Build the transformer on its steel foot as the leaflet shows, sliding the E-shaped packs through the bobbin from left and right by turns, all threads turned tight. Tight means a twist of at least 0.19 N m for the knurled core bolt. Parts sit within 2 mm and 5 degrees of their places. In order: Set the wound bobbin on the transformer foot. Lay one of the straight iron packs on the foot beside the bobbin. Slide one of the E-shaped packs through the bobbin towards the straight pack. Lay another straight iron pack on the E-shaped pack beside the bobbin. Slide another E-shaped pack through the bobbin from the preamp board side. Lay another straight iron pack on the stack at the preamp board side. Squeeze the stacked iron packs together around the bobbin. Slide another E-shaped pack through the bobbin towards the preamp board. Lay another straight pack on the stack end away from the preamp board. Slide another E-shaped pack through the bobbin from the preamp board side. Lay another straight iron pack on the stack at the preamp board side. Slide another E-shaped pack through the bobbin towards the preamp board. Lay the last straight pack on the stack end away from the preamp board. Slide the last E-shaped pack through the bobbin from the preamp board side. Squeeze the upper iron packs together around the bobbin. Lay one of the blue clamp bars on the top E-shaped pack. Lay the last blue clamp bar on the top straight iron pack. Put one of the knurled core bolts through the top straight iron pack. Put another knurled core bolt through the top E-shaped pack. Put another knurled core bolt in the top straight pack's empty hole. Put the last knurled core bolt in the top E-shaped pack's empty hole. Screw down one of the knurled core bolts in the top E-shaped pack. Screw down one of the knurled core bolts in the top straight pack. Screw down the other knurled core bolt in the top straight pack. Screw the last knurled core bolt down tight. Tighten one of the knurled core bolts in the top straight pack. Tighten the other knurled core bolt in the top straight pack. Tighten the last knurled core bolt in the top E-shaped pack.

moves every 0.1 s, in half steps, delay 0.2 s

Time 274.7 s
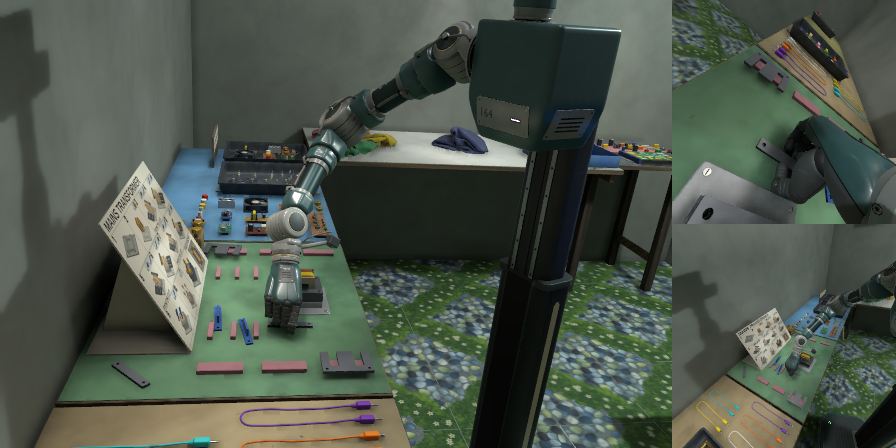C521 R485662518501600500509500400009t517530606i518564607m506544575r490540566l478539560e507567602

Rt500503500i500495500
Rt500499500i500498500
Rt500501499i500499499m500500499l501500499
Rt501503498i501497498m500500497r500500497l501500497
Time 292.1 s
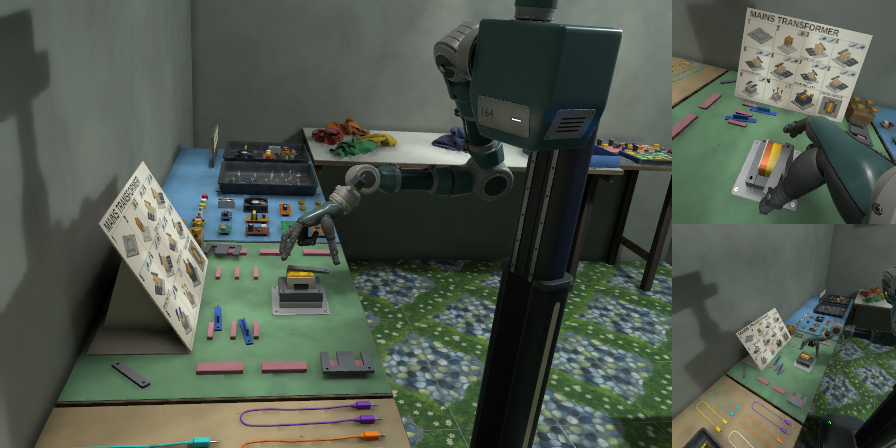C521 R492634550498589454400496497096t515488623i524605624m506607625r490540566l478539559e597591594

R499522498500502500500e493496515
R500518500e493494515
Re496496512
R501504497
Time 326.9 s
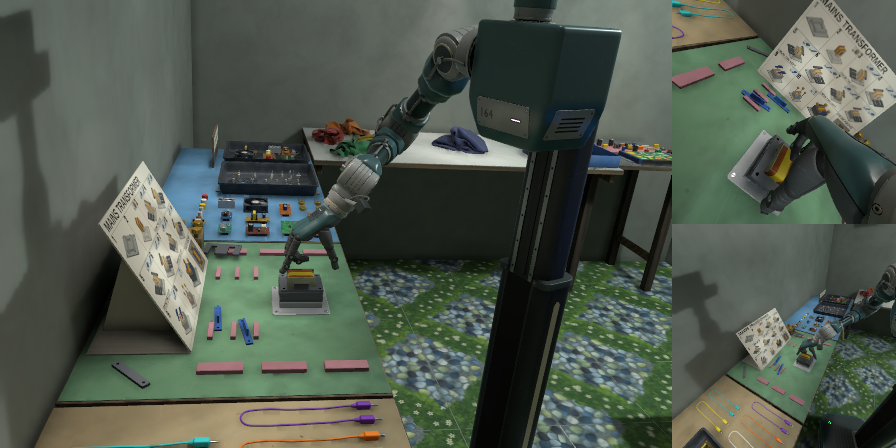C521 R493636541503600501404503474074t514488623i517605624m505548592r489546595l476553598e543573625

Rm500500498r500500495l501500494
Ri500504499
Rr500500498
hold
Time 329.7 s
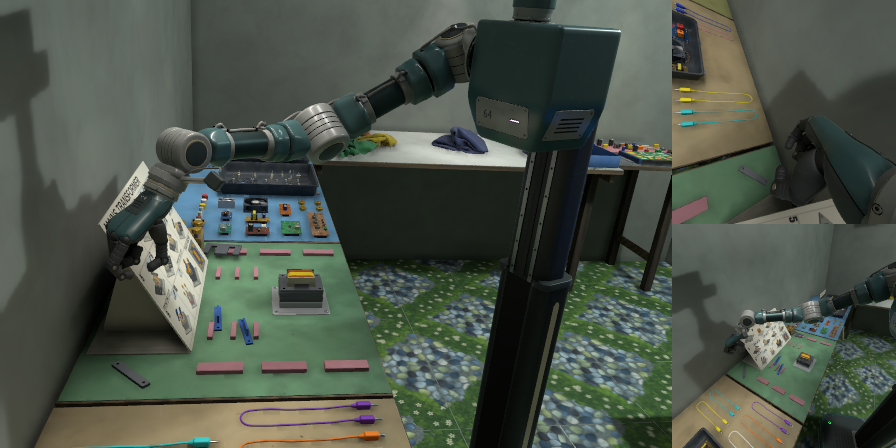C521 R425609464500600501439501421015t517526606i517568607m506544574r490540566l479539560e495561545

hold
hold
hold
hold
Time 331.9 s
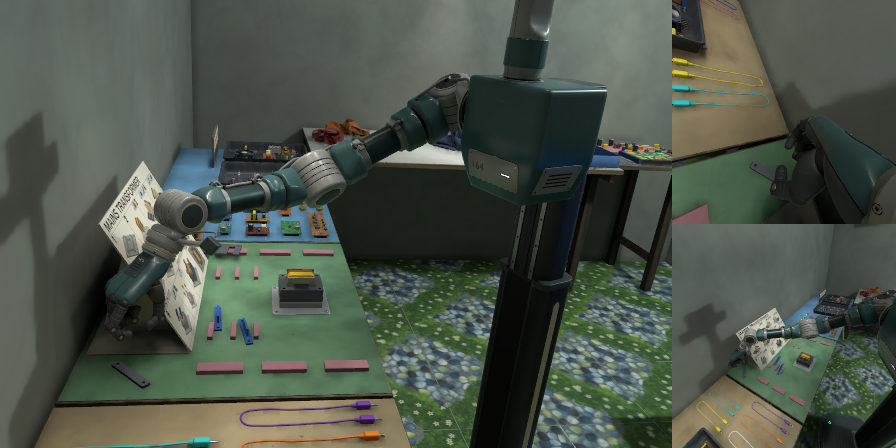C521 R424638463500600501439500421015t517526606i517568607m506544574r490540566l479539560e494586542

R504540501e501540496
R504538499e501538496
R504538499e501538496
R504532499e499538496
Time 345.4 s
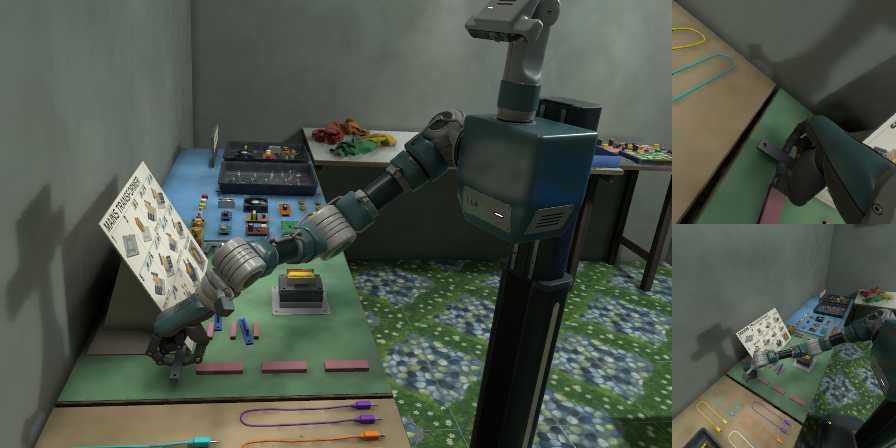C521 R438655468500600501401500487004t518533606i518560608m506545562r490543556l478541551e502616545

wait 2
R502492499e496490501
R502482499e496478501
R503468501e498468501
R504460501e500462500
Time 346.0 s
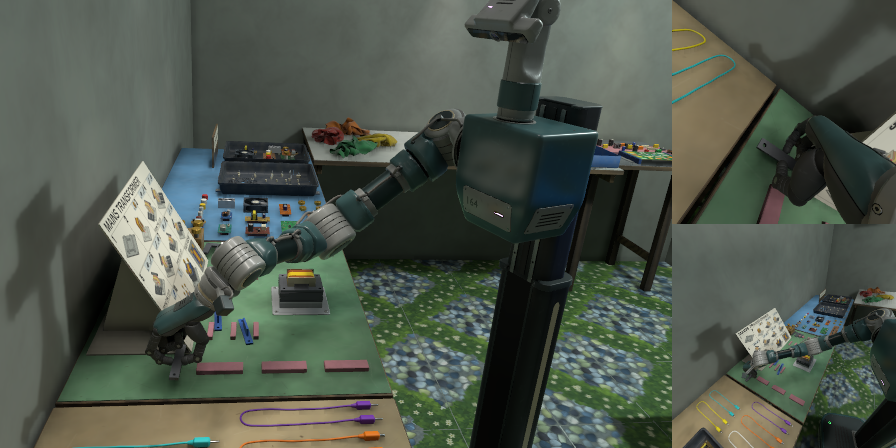C521 R438654468500600501401500487004t518533606i518560608m506545562r490543556l478541551e501615545

R504452499e499458498
R502448499e497456497
R502454499e499458498
R502460499e499460498
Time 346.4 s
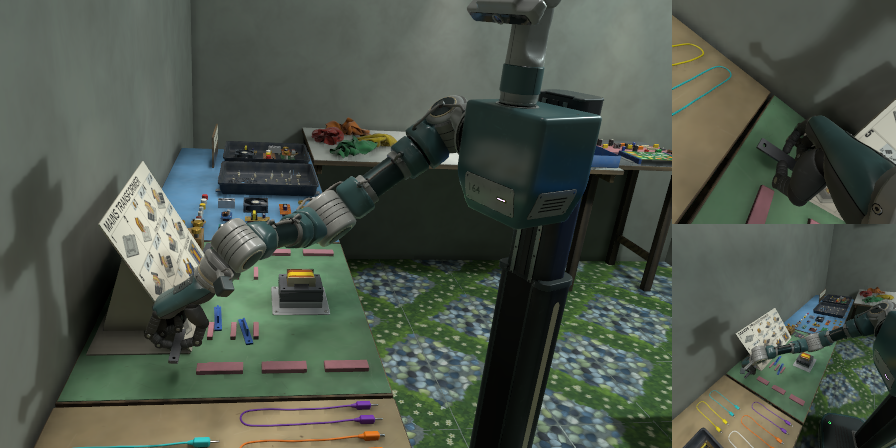C521 R438645468500600500401500487004t518533606i518560608m506545562r490543556l478541551e501608545

R504464499e501462497
R504460499e499460498
R504460499e499460498
R502460499e499462498
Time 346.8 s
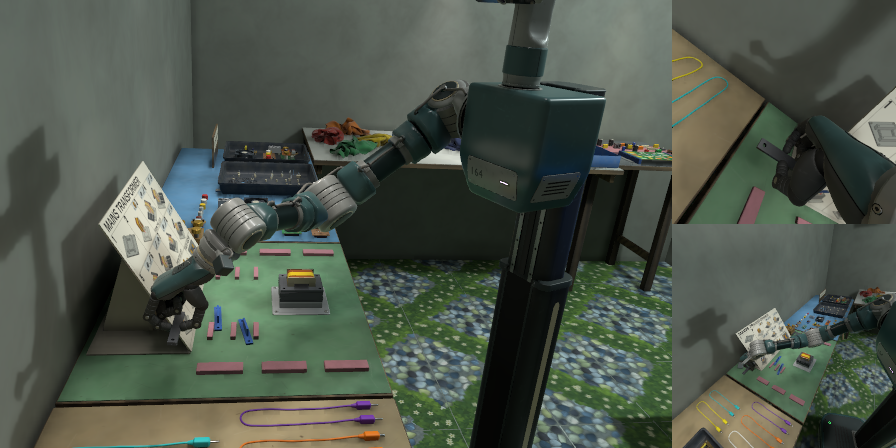C521 R438637468500600500401500487004t518533606i518560608m506545562r490543556l478541551e501599545

R503462501e501464497
R504464501e502462499
R504458499e499458498
R502460499e499458498
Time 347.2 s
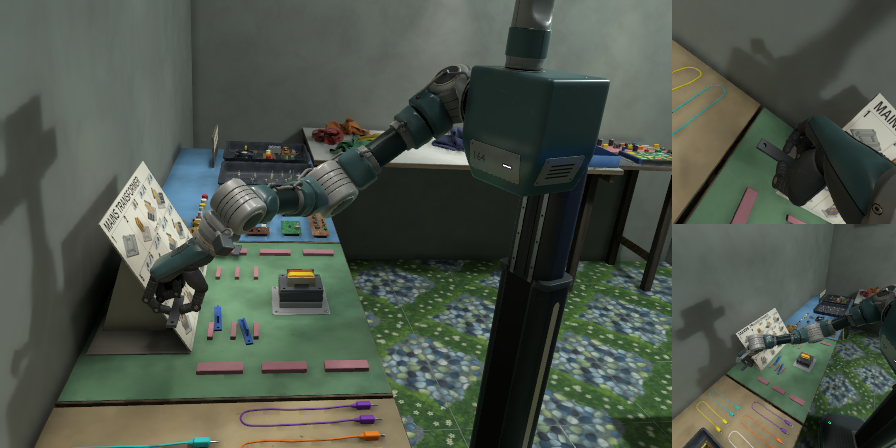C521 R438628468500600501401500487004t518533606i518560608m506545562r490543556l478541551e501591545

R502458499e499458498
R504458499e499458498
R504458499e499460498
R503462501e501462497
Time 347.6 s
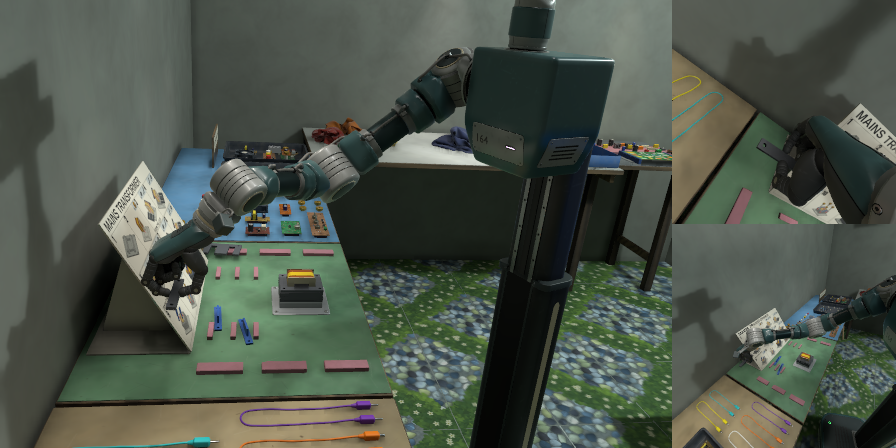C521 R438619468500600500401500487004t518533606i518560608m506545562r490543556l478541551e501583545

R503464501e502460499
R504470499e502460499
R504480499e501470497
hold
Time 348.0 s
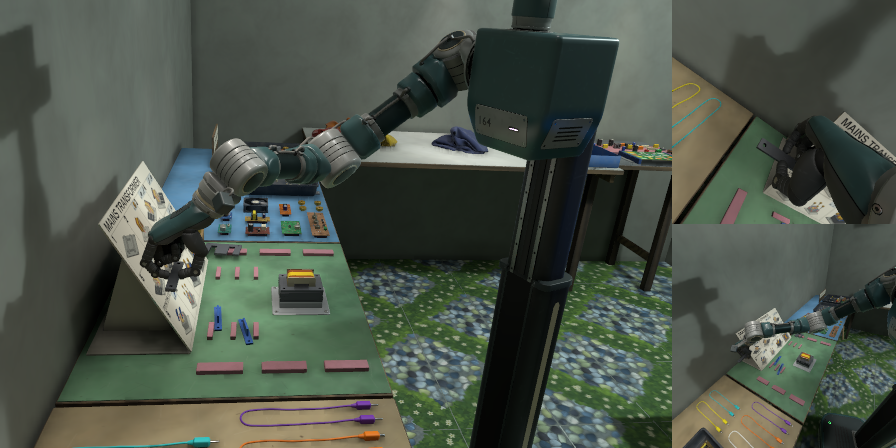C521 R438611468500600500401500487004t518533606i518560608m506545562r490543556l478541551e501574545

hold
hold
hold
hold
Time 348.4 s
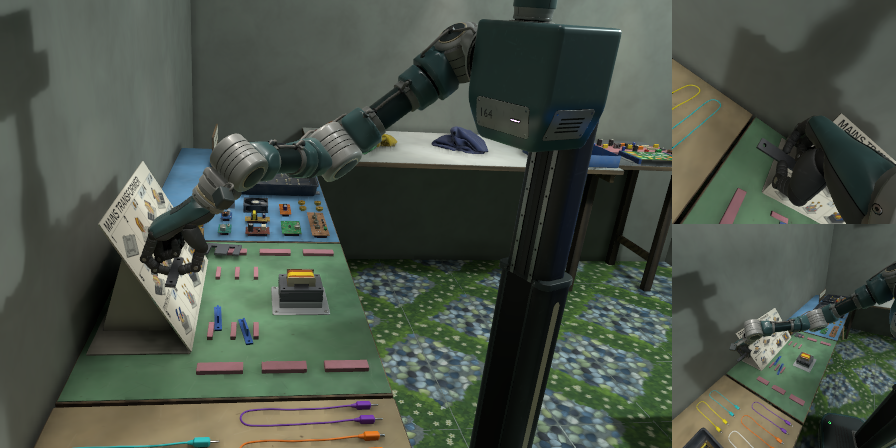C521 R438610468500600501401500487004t518533606i518560608m506545562r490543556l478541551e501571545

R515502518501488502500t499503499l500501500
R528510541501476502500
R542518568500462500500
R552522585500452500500
R560526595500446500500
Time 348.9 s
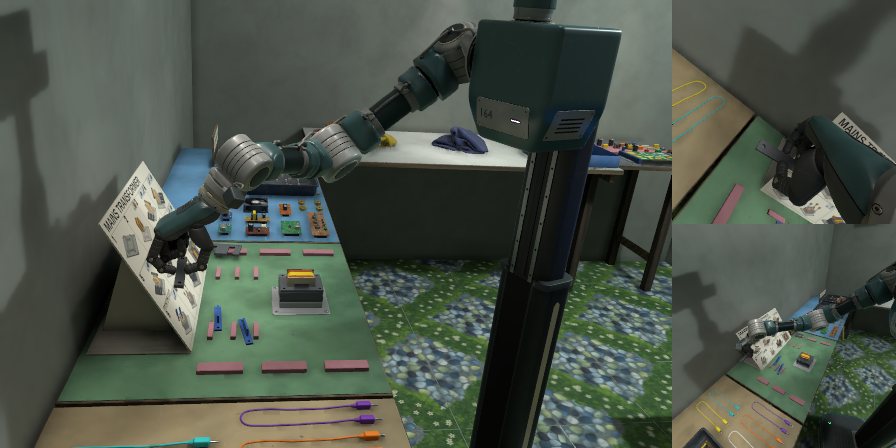C521 R441611472499600501402500478005t517532607i518559608m506545562r490543556l478542551e502573552

R565528598499442498500
R566530600499440498500e522472647
R566532600500440500500e521454641
R566530600500440500500
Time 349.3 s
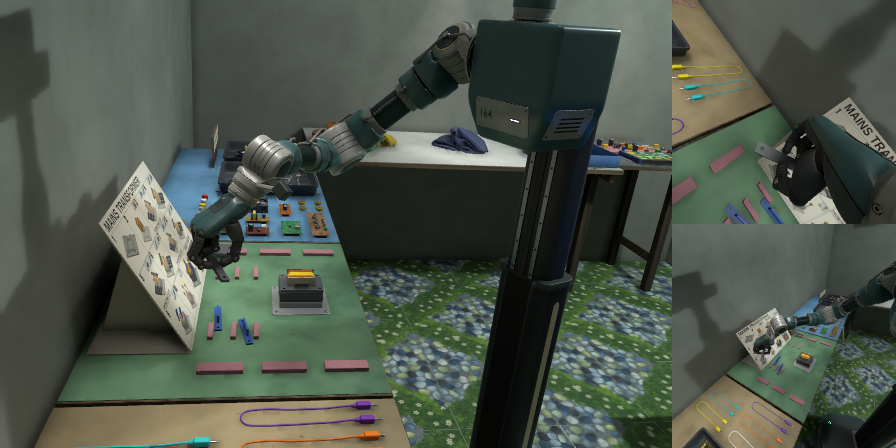C521 R453617492500600500418500443005t517532607i518559607m506545562r490543556l478542551e506576582

R566530600500440500500
R565530602499440498500t500505497
R565532602499440498500
R563532603500440500500
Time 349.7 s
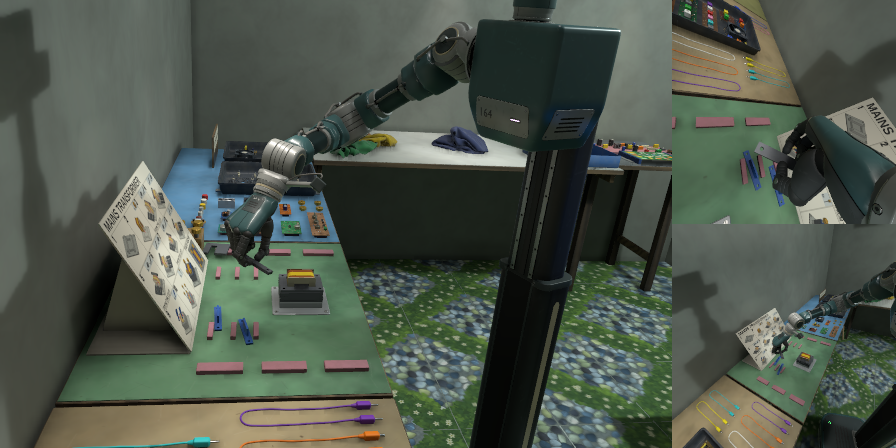C521 R467624513499600500451500413005t517532607i518559607m506545562r490543556l478542551e511565610

R561532599502442499500
R556532590502446499500
R549532576500454500500
R532534548500472500500
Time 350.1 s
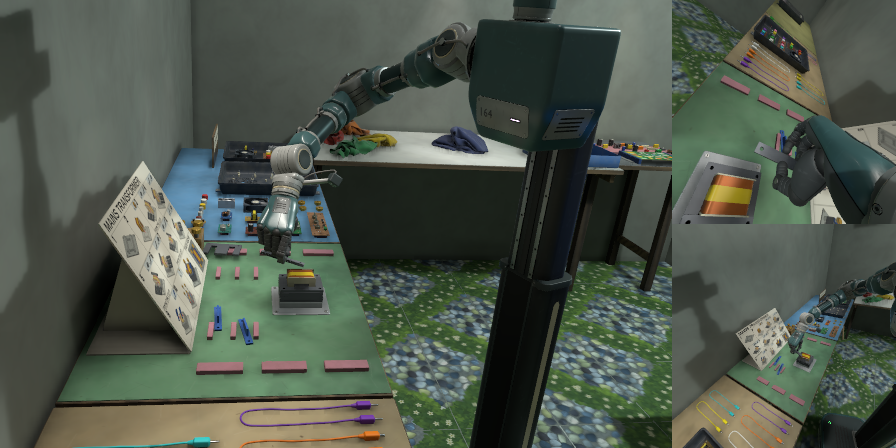C521 R481631535500600500492500400005t517532607i518559607m506545562r490543556l478542551e515549625

R516532520500488500500
R505520502502496499500
R502506499
hold
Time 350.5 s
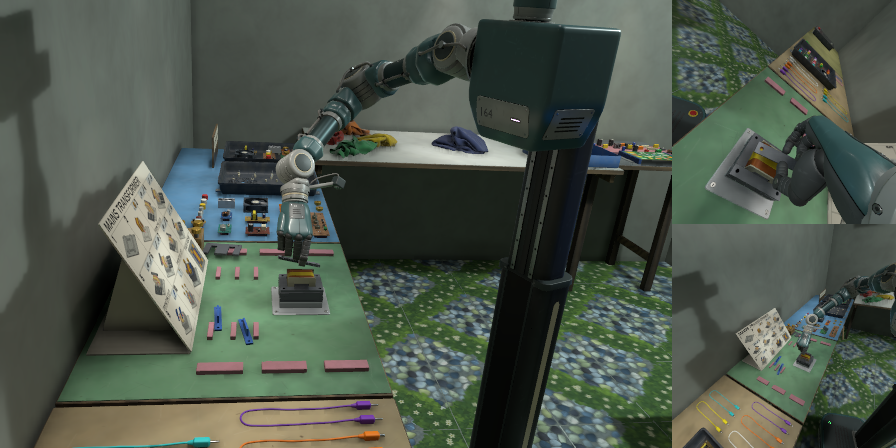C521 R488638547500600499515499401005t517532607i518559607m506545562r490543556l478542551e518547628

R502498499500500500500
hold
hold
hold
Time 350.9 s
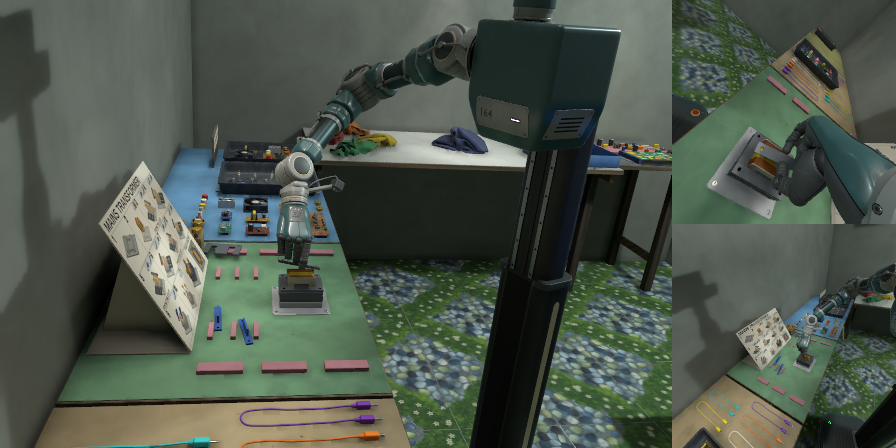C521 R488639547500600500516500401005t517532607i518559607m506545562r490543556l478542551e518548628

hold
hold
Rt501505497i501496499
R503500497
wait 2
R506506500
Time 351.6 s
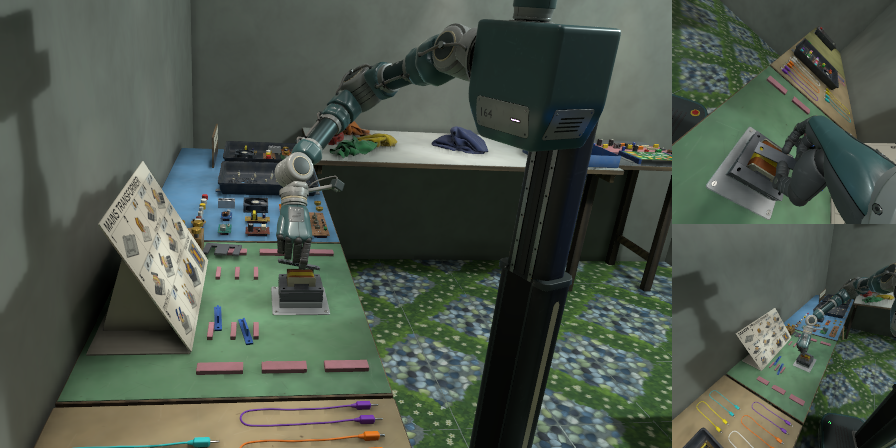C521 R488639546500600500516500401004t517532607i519559608m506545562r490543556l478542551e518548628

R509514501
R510518498
R508516497501502497500
R506510498
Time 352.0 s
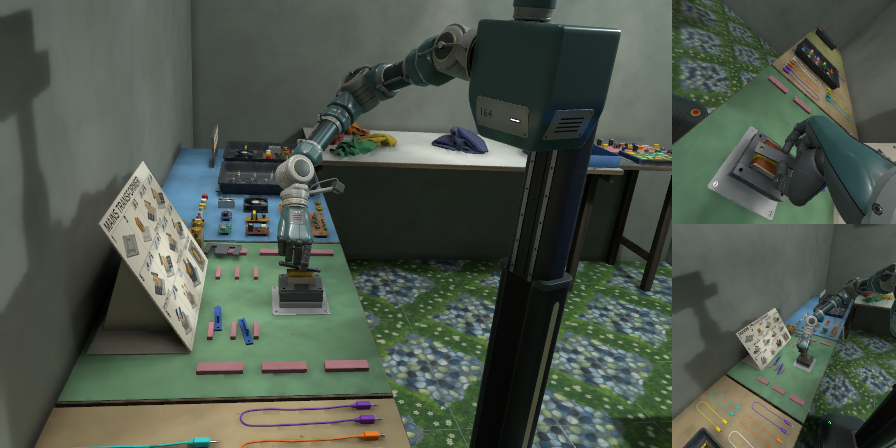C521 R488641547500600500516500401004t518533607i519559609m506545562r490543556l478542551e518549627

R504502501500500500500
hold
hold
Rt500503498
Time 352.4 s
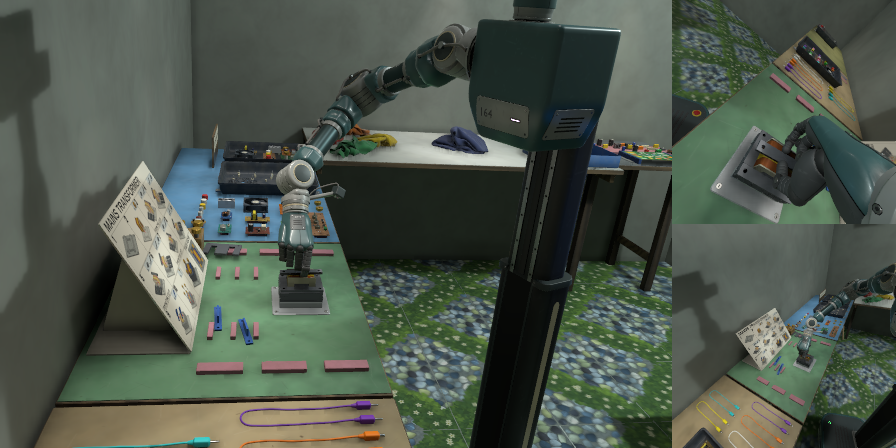C521 R489643546501600500515500401004t518533607i519559609m506545562r490543556l478542551e518550627

Rt500501499i500499499
Rt500499500i500501500
Rt500498500i500502500
Rt500497500i500502500
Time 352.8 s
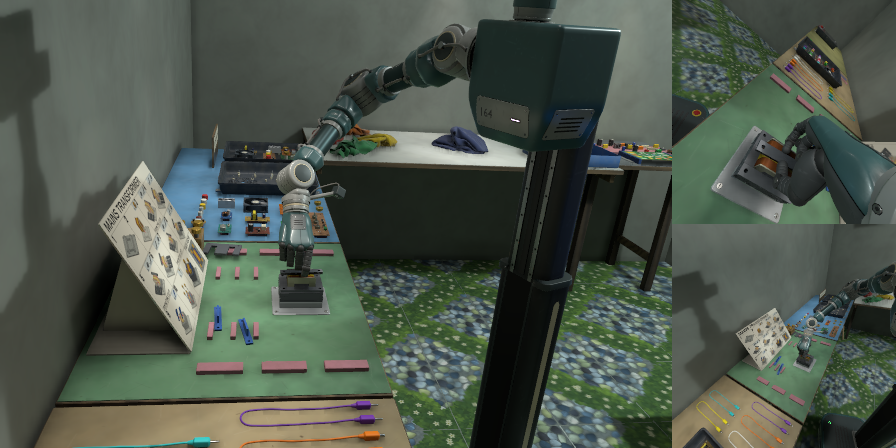C521 R489643546501600500515500401004t518533607i519559609m506545562r490543556l478542551e518550627

Rt500495500i499506500m500499503r500499502l500499501
Rt500495500i499507499m500498507r500498504l501498505
Rt500497500i499505499m500498507r500499503l500499503
Rm500500506r500499506l501499505
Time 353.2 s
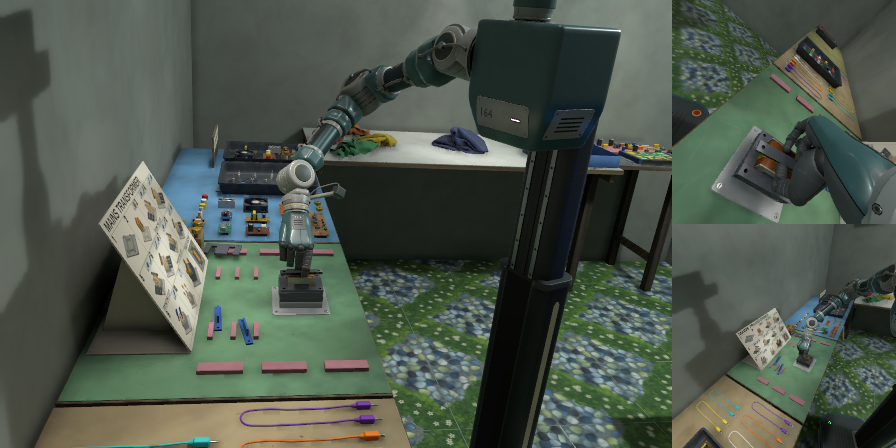C521 R489643546501600500515500401011t518528606i518564609m506544564r490542557l478541552e518550627

Rm500501505l501499504
Rr500499505
Rm500500502r500500502l500500502
Rr500500502l500500501
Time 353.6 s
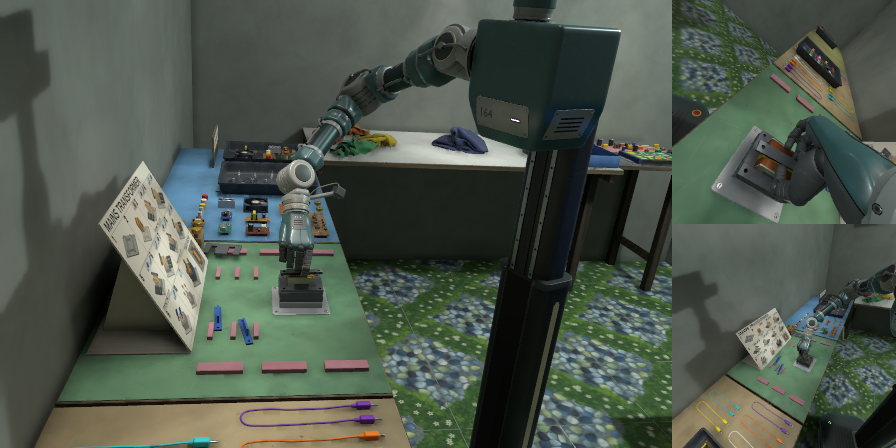C521 R489643546501600500515500401014t518526606i518567608m506544573r490540564l479540558e518550627

Rm500500501
hold
R502496499t499497500i499503500
R501482497500504500500t499492500i499508500
R501470497500510500500t498487504i498513504
R504472499500522500500t498485511i498516512
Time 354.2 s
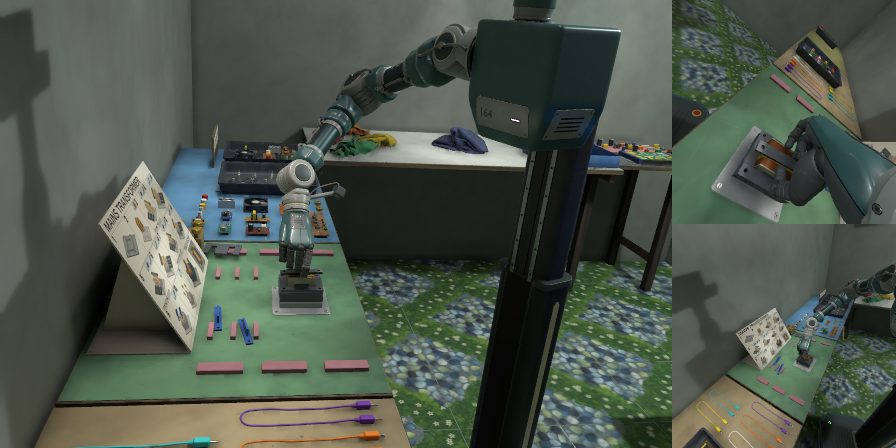C521 R489643546501600500515500401017t517524606i517569608m506544574r490540566l479539559e518550627

R504482499501534502500t499486515i499517516
R504490499501540502500t501483513i500513512
R504492499500544500500t501483506i501511505
R505492496498546501500t501486501i500510500
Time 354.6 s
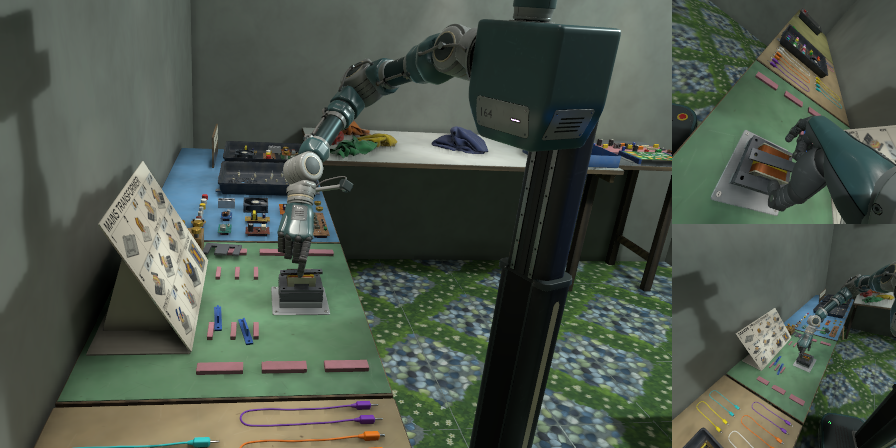C521 R489638547501600501496501400047t515506620i515591623m506544574r490540566l479539559e519545630

R505492496498546501500t499493499i500509498
R505492496500546500500t499496499
R505494496500548500500
R503494497500550500500
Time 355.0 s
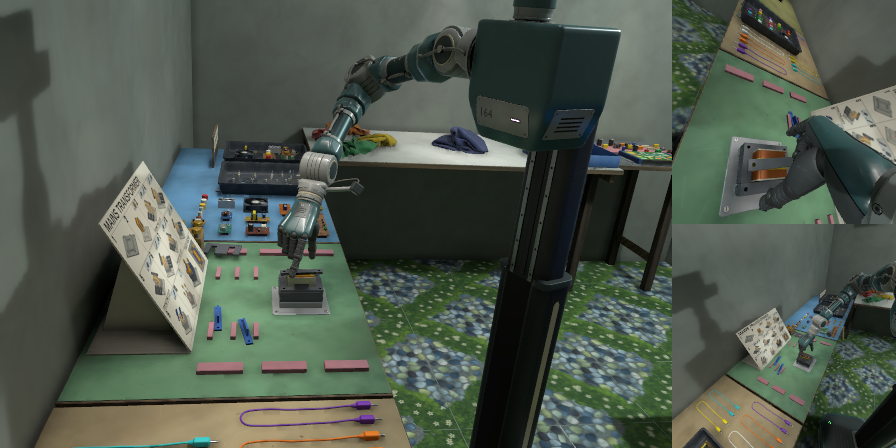C521 R489636546501600500463500407069t516490624i515604624m506544574r490540566l479539559e521543632

R502494499500552500500t500499500
R500494500501554502500
R502494499501554502500
R502494499501554502500
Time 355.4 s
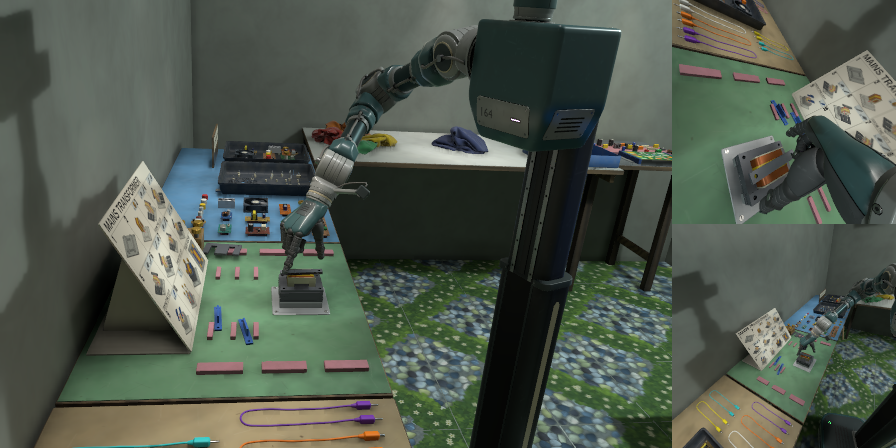C521 R489635546501600500432501427070t515488623i515603625m506544574r490540566l479539559e529550634

R502496499500550500500
R502496499500540500500
R502498499501528502500
R501500497501514502500
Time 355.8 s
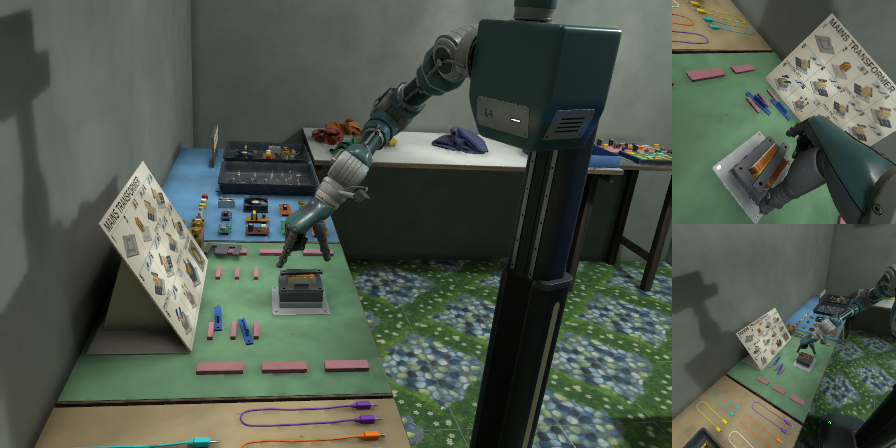C521 R489634546501600500409501458070t515488623i515603625m506544574r490540566l479539559e540562632

hold
hold
hold
R504498499m500500501
Ri503503499m499501511
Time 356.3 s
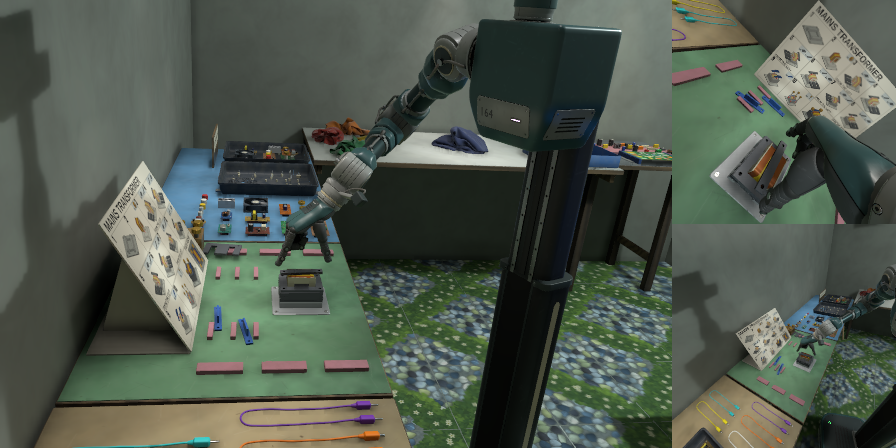C521 R489634546500600500406500467070t515488623i515603625m506544574r490540566l479539559e543568629

Ri506503500m498514535
Ri507503500m499537546
Ri506503499m501557535
Ri503501500m502547514
